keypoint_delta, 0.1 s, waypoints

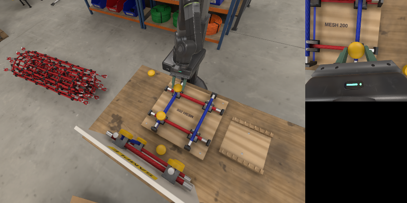R 64 722 522, -18 90 -41, -92 0 40, 51. Base. Camera 817, -10 85 51, 99 12 0

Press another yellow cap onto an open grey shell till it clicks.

R501502499485500506513500494 B500500500
